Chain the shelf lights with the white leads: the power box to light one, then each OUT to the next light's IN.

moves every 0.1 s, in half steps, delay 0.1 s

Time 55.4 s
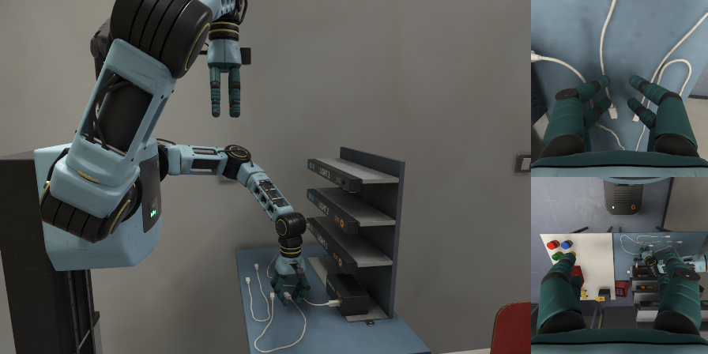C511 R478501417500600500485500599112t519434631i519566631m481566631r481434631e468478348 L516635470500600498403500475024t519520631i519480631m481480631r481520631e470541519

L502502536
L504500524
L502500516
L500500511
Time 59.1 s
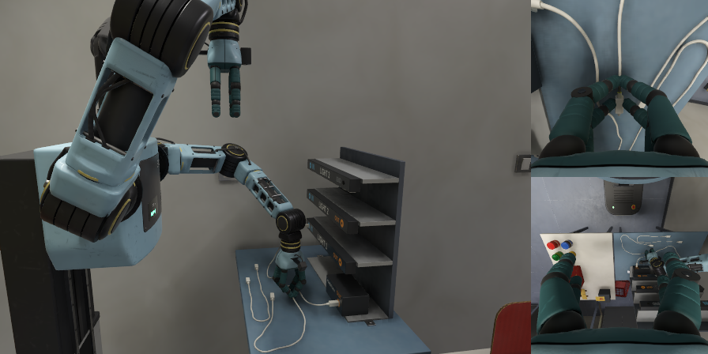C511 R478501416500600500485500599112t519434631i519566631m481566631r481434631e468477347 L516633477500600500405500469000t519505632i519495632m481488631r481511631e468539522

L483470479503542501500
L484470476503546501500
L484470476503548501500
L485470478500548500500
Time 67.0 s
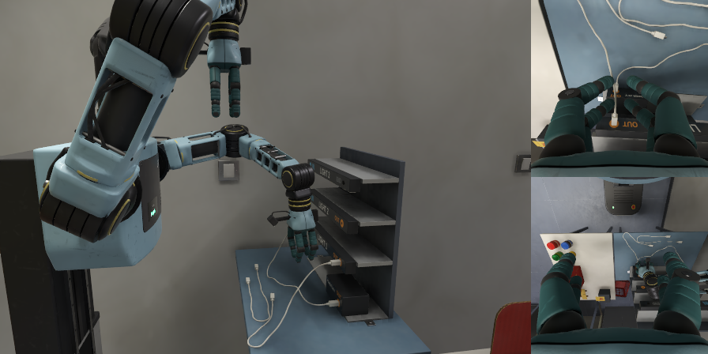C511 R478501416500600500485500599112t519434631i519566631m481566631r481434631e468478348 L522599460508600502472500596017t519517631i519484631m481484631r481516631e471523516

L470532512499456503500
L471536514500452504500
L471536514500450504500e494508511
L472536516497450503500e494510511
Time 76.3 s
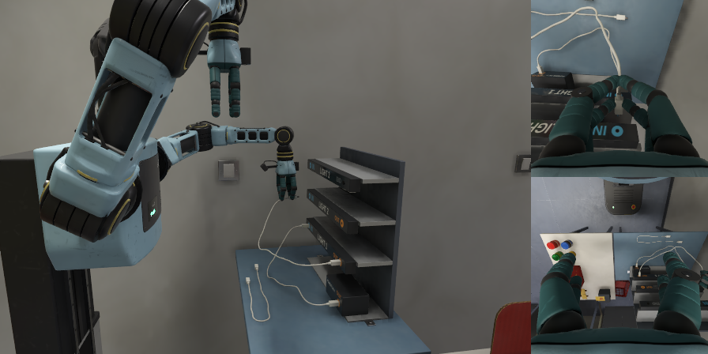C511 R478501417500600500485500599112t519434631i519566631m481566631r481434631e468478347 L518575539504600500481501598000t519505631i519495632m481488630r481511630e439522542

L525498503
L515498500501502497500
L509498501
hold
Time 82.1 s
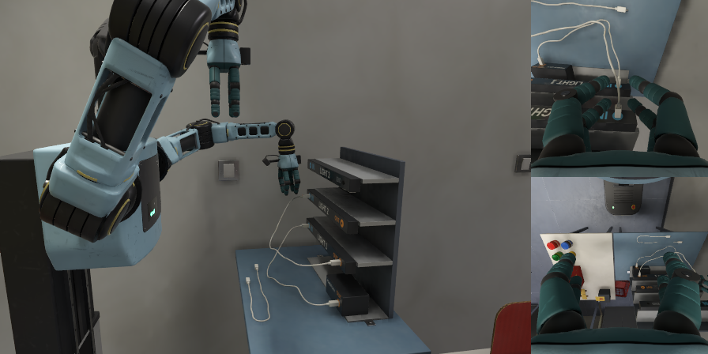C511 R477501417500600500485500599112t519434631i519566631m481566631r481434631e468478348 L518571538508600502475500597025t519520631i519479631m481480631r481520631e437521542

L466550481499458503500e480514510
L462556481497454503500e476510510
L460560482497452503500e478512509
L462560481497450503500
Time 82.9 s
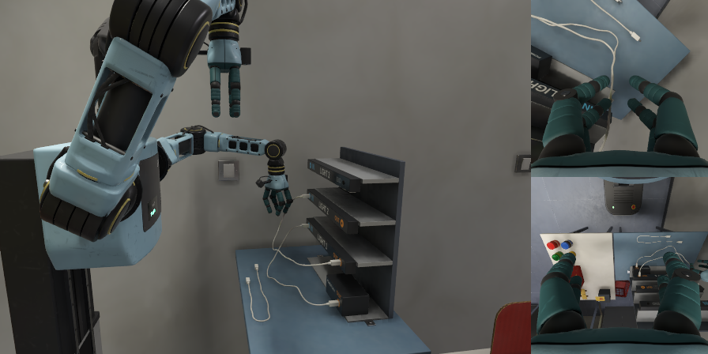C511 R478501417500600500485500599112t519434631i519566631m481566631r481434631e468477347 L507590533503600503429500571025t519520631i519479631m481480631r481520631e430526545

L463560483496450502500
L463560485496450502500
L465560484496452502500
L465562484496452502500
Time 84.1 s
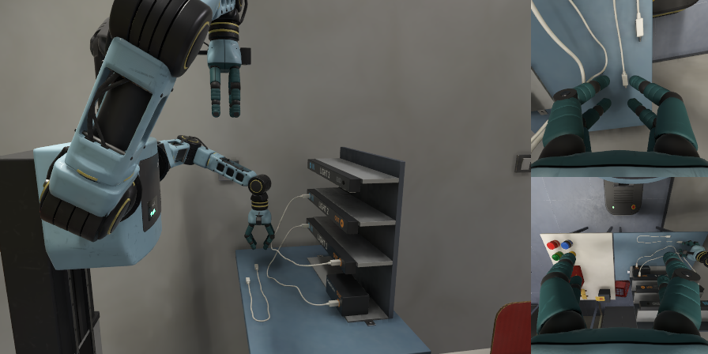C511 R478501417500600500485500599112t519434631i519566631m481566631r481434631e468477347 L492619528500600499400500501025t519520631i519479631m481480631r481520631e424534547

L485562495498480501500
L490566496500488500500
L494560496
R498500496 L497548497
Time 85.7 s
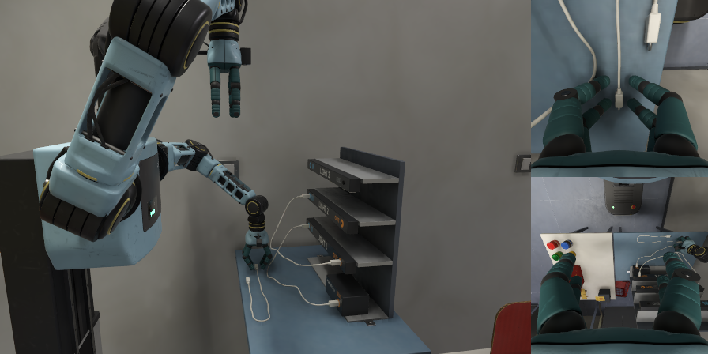C511 R478501417500600500485500599112t519434631i519566631m481566631r481434631e468477347 L490638527500600498401499488022t519519631i519481631m481482631r481518631e429539546

L501520497t500496500i500504500m500504500r500495500
Lt500496500i500504500m500504500r500495500
L499502498t500496500i500504500m500504500r500495500
Lt500496500i500504500m500504500r500498500
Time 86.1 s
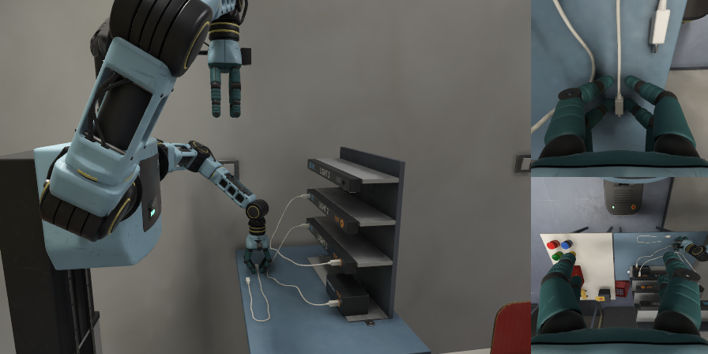C511 R478501417500600500485500599112t519434631i519566631m481566631r481434631e468477347 L490641527500600499401500488011t519513631i519486631m481486631r481513631e431540545

Lt500496500i500504500m500499500r500500499
Lt500496501i500504501m500499500r500501500
Lt500495501i500504501
Lt500495500i500504500
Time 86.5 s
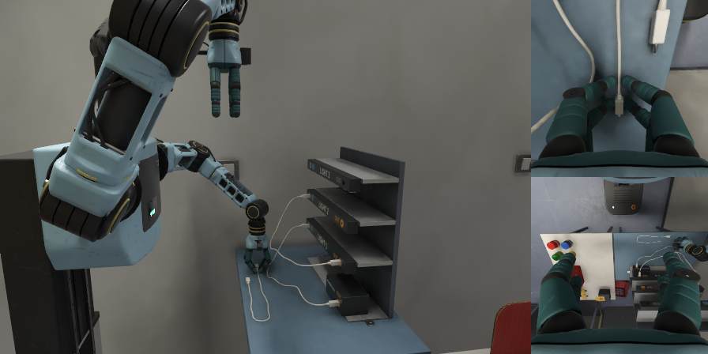C511 R478501417500600500485500599112t519434631i519566631m481566631r481434631e468477347 L490641527500600499401500488002t519508632i519490631m481486631r481514631e431540545

Lt500495500i500506500
Lt500493499i500506499
Li500507499
L499502498i500508499r500499500
Lt500492496i500511495m500508497r500491497
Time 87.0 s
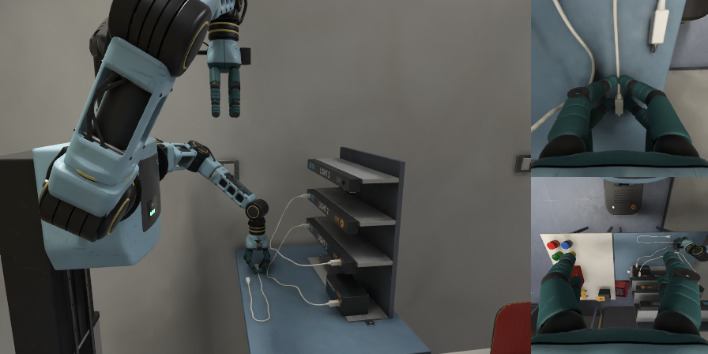C511 R477501416500600500485500599112t519434631i519566631m481566631r481434631e468477347 L490641527500600498401500488000t519506633i519491633m481485631r481514631e431540545

Lt500484491i500523488m500520491r500479491
Lt500476486i500532479m500530484r500470483
Lt500475485i500534477m500531482r500469481
L497502499500500500500t500476485
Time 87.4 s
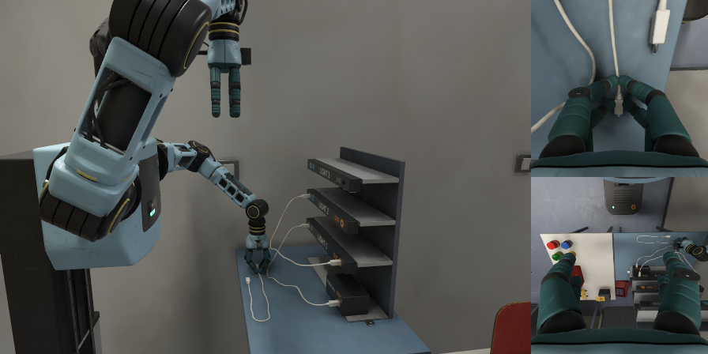C511 R478501417500600500485500599112t519434631i519566631m481566631r481434631e468477348 L490641527500600498401500488000t519505632i519492632m481488630r481511631e431540545

hold
hold
L497488497502502499500
L497470497503506501500
L498444490503514501500
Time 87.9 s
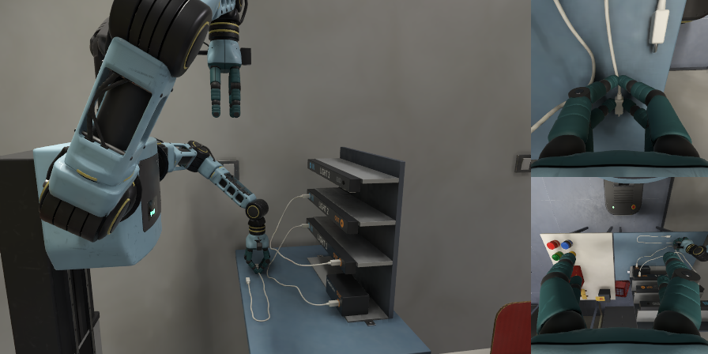C511 R478501417500600500485500599112t519434631i519566631m481566631r481434631e468477347 L490640527500600498401500489000t519505632i519492632m481488630r481511631e431540545

L499420483503522501500
L504398468503532501500
L506380456503538501500
L510368446502544499500
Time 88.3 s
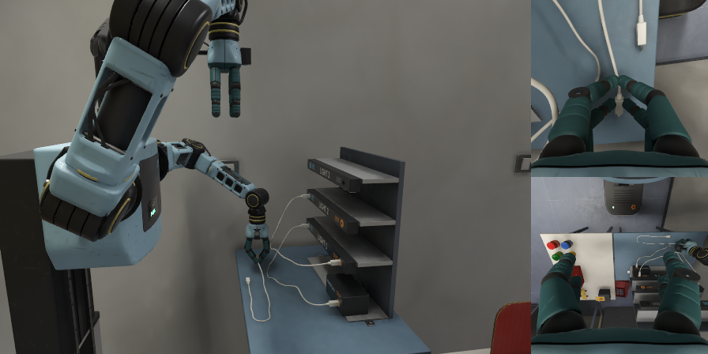C511 R478501417500600500485500599112t519434631i519566631m481566631r481434631e468477347 L491625523500600500400500505000t519505632i519492632m481488630r481511631e426537546

L511364442502546499500
L512362441502546499500
L513366438503548501500
L519376431503550501500
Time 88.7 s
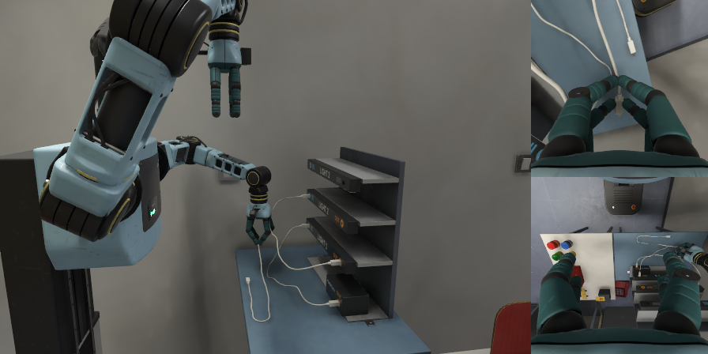C511 R478501417500600500485500599112t519434631i519566631m481566631r481434631e468477347 L493603514501600501404500530000t519505632i519492632m481488630r481511631e425533547

L525392425503550501500
L535414416502550499500
L543436409500550500500e582462473
L548452402500552500500
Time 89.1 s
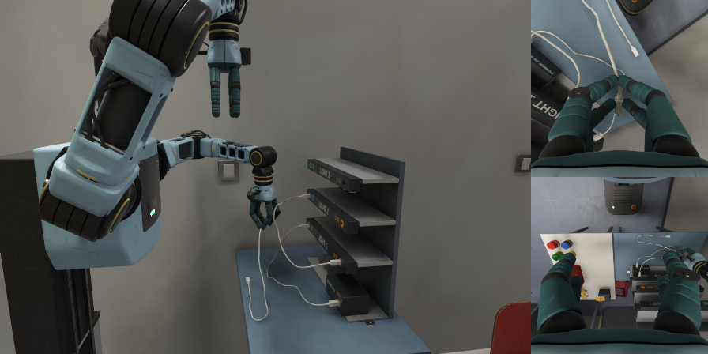C511 R478501417500600500485500599112t519434631i519566631m481566631r481434631e468477348 L498588502501600502416500555000t519505632i519492632m481488630r481511631e435528544

L551462399500552500500
L553468398501552497500
L555470397501550497500
L555472397501550497500
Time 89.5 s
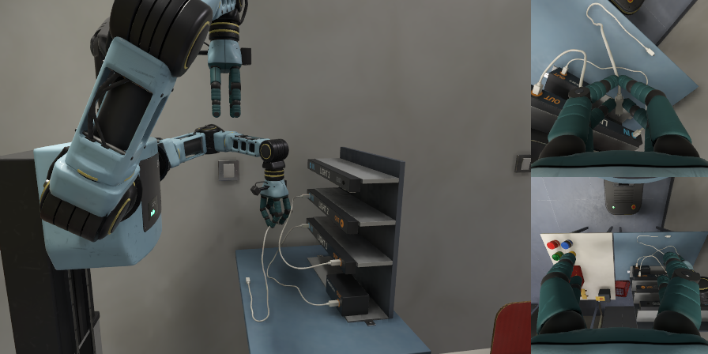C511 R478501417500600500485500599112t519434631i519566631m481566631r481434631e468477348 L507583486502600502436499576000t519505632i519492632m481488630r481511631e450523537

L555472397501550497500e583480433
L556472399499550498500e575478430
L555470402498550496500
L552472411498546496500
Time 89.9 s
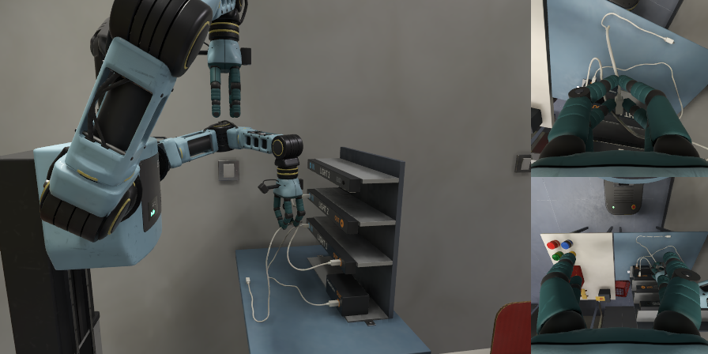C511 R478501416500600500485500599112t519434631i519566631m481566631r481434631e468477348 L517578470503600502459499591000t519505632i519492632m481488630r481511631e463520525

L551478425498540496500
L559484448501532497500
L567488468501524497500
L564492487499516498500
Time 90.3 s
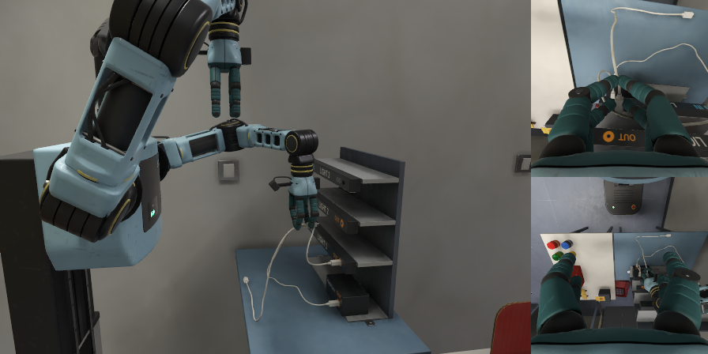C511 R478501416500600500485500599112t519434631i519566631m481566631r481434631e468477348 L525575461504600501477500597000t519505632i519492632m481488630r481511631e469519517

L556496499499510498500
L541498505499506498500
L528498506
L517498504
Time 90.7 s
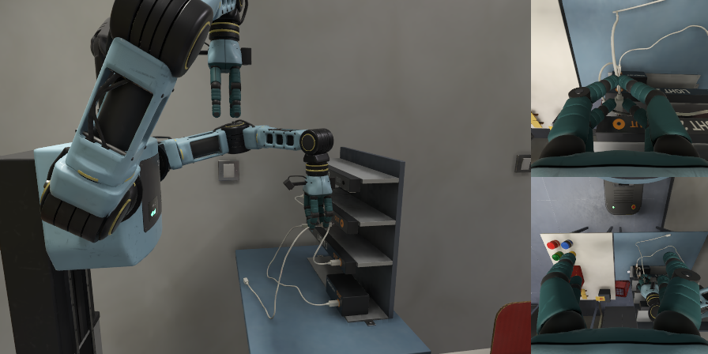C511 R478501416500600500485500599112t519434631i519566631m481566631r481434631e468477347 L535575460504600501483500599000t519505632i519492632m481488630r481511631e474521510

L509500501499502498500
L504500500
hold
hold
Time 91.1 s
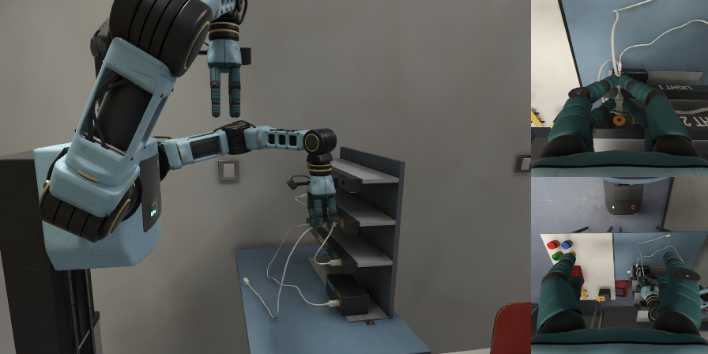C511 R478501416500600500485500599112t519434631i519566631m481566631r481434631e468477347 L536575461505600500484501599000t519505632i519492632m481488630r481511631e474521510

L497498499502500499500
L497498499
hold
L502500499
L507500501
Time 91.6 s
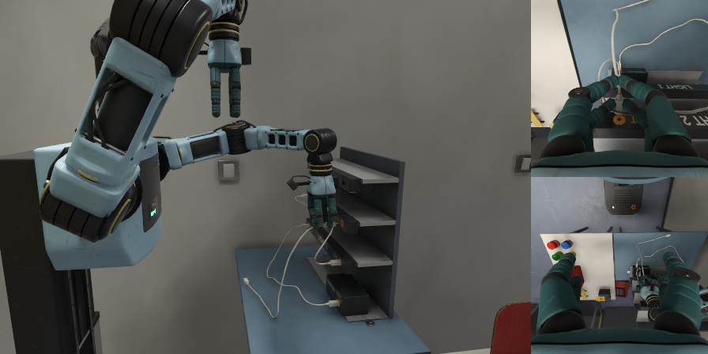C511 R478501416500600500485500599112t519434631i519566631m481566631r481434631e468477347 L536575461505600501484500599000t519505632i519492632m481488630r481511631e475521509

L514500503500502500500
L516500502
L513498501e505496487
L512496502
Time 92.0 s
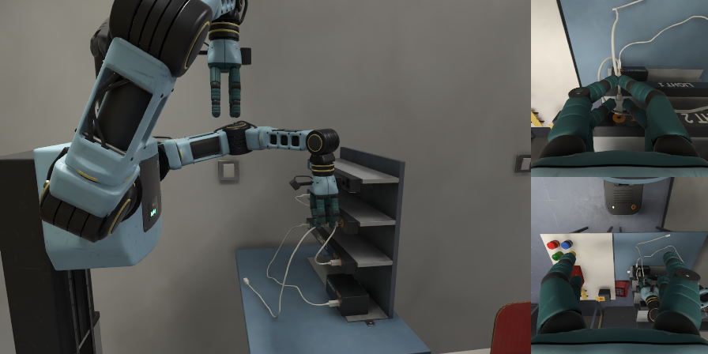C511 R478501416500600500485500599112t519434631i519566631m481566631r481434631e468477347 L539575461505600501484500599000t519505632i519492632m481488630r481511631e475521508

L512494502
L513496501
L515498500
L518498501
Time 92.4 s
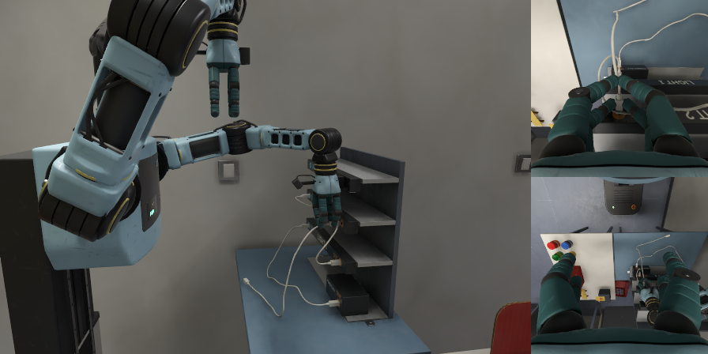C511 R477501416500600500485500599112t519434631i519566631m481566631r481434631e468477347 L540574461505600501485500599000t519505632i519492632m481488630r481511631e476521506

L520498502
L523500503
L523500503
L523502503
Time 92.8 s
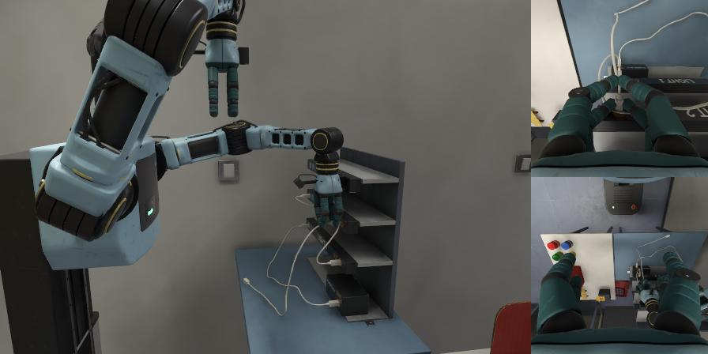C511 R476501416500600500485500599112t519434631i519566631m481566631r481434631e468477348 L541574462505600501485500599000t519504632i519492632m481488630r481511631e477521504

L512500502
L502498499m500529483
L497500499
L495500498
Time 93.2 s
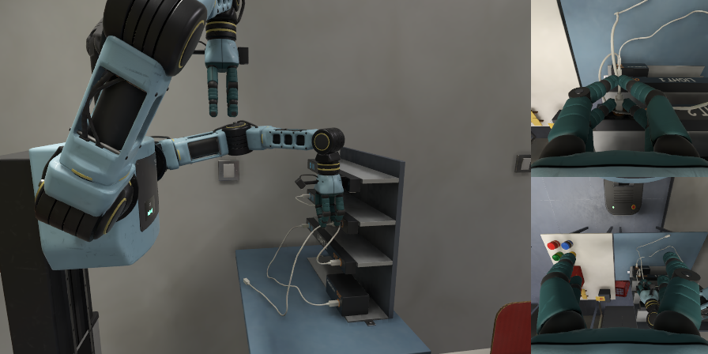C511 R477501416500600500485500599112t519434631i519566631m481566631r481434631e468477347 L541574462504600501485500599000t519504632i519492632m481489630r481511631e477521505

L495498498
hold
hold
hold
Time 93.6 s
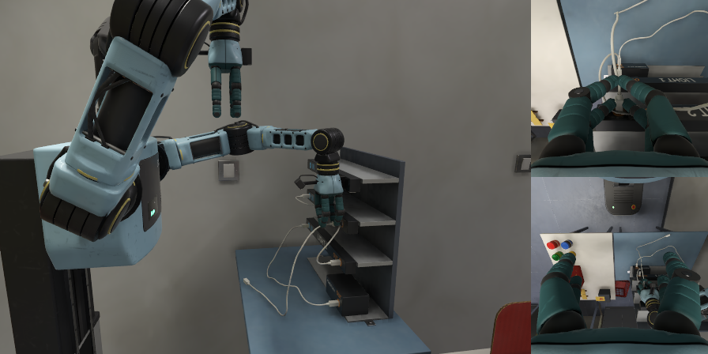C511 R478501416500600500485500599112t519434631i519566631m481566631r481434631e468477347 L541575462505600501485500599000t519504632i519492632m481488630r481511631e476521506

Lt500477486i500533478r500470482
L498498496t500486491i500524485m500521489r500478488
Lt500502497i500504495m500505497r500495496
Lt500514499i500489499m500493501r500507500
Lt500515500i500486500m500491501r500509500
Lt500514500i500485500m500490501r500508500
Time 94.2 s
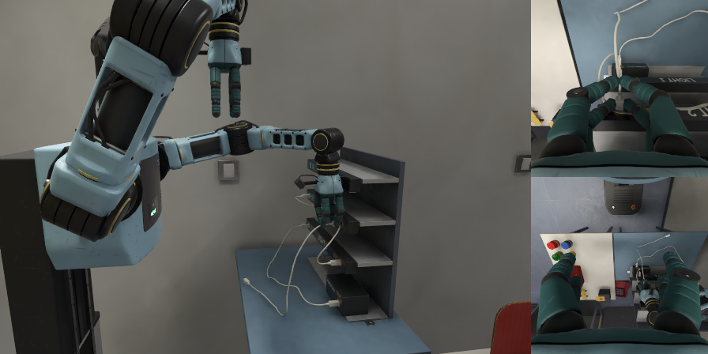C511 R478501416500600500485500599112t519434631i519566631m481566631r481434631e468477347 L541574461505600501485500599006t519512630i519489630m481486630r481515631e476521506

Lt500506500i500493500m500491500
Lt500501500i500498500m500495500r500501500
Lm500499500
Lm500502500
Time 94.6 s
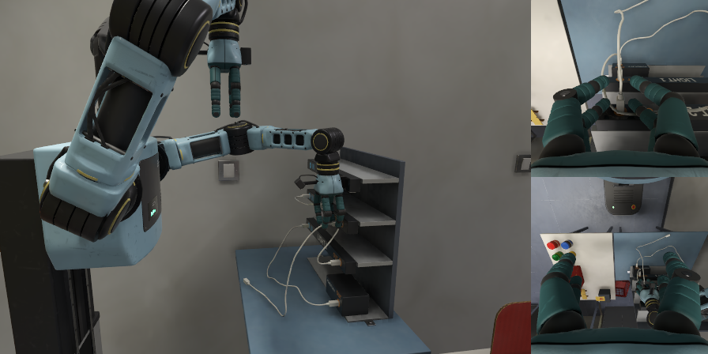C511 R478501416500600500485500599112t519434631i519566631m481566631r481434631e468477347 L541574461505600501485500599026t519521631i519479631m481478631r481521631e476521506

L498500501
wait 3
L487490499
L473480498499498498500
L455468497500498496500
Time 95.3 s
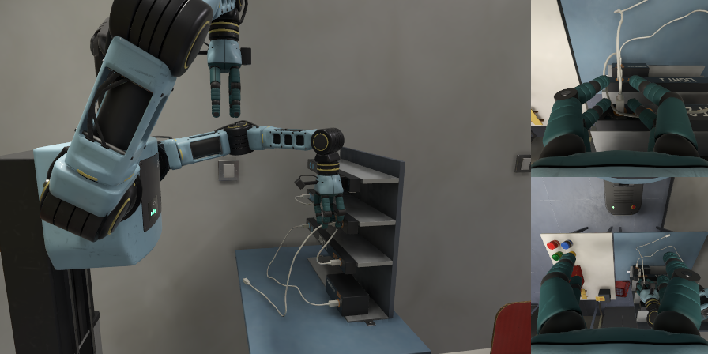C511 R478501416500600500485500599112t519434631i519566631m481566631r481434631e468477347 L540574461505600501485500599025t519520631i519480631m481479631r481520631e476520507

L442462496500496496500
L438470497500490496500e475476534
L440486501500482500500
L440506505501472502500
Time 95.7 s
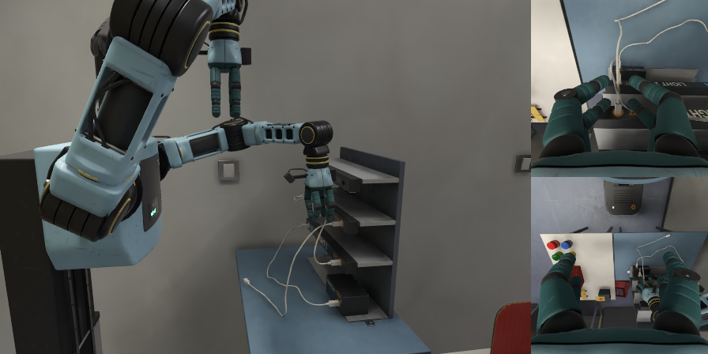C511 R478501416500600500485500599112t519434631i519566631m481566631r481434631e468477347 L533569461508600501482500598025t519520631i519480631m481480631r481520631e473518512

L437520509500464504500
L433528510500458504500
L428532514498454505500
L427534517498450505500
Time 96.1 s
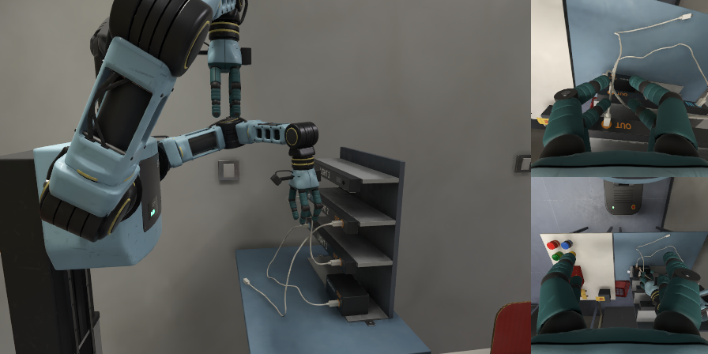C511 R478501416500600500485500599112t519434631i519566631m481566631r481434631e468477347 L522572462506600503462500593025t519520631i519480631m481480631r481520631e468517519

L430538520498450505500
L435542525498450505500e470510536
L440546527497450503500
L446548531497450503500
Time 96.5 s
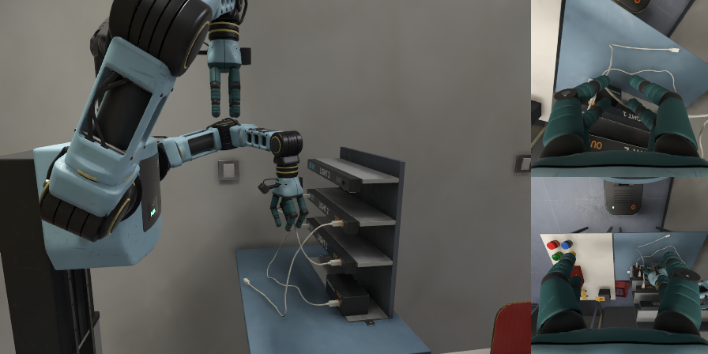C511 R478501416500600500485500599112t519434631i519566631m481566631r481434631e468478347 L511578466504600503438500578025t519520631i519480631m481480631r481520631e462519526

L451550533497450503500
L457554537497450503500
L460556540499450503500
L463558541499450503500
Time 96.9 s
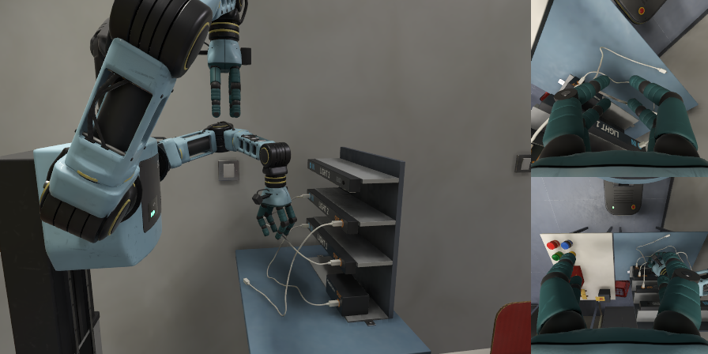C511 R478501416500600500485500599112t519434631i519566631m481566631r481434631e468478348 L504587471502600502419500558025t519520631i519480631m481480631r481520631e457523532

L466556542499450503500
L466558542498450501500e462518529
L466558544498450501500e458520530
L464558545498450501500
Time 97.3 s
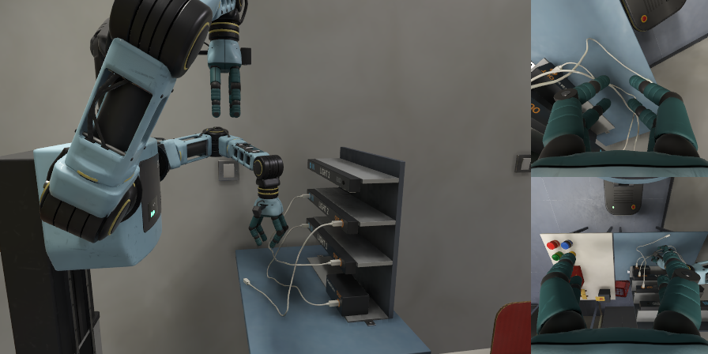C511 R478501416500600500485500599112t519434631i519566631m481566631r481434631e468478348 L499597479500600501406500533025t519520631i519480631m481480631r481520631e450527537

L465558547498450501500
L465558547500450500500
L467558546500450500500
L467558546498448501500
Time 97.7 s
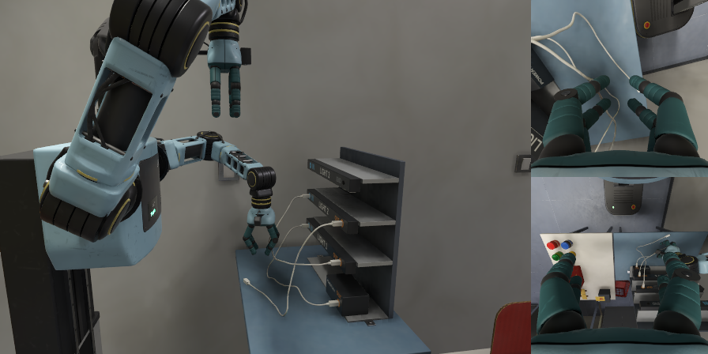C511 R478501416500600500485500599112t519434631i519566631m481566631r481434631e468477347 L493606486500600500400500505025t519520631i519480631m481480631r481520631e443531541

L467558546498450501500
L467556546498450501500
L467554546500454500500
L471550540499458498500
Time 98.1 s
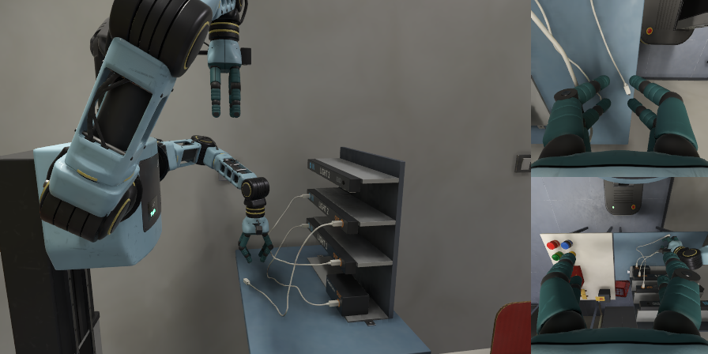C511 R478501417500600500485500599112t519434631i519566631m481566631r481434631e468477347 L488616494500600499403499477025t519520631i519480631m481480631r481520631e435535544

L475550534499466498500
L481556523500474500500
L487564516500482500500
L492564508e519510494
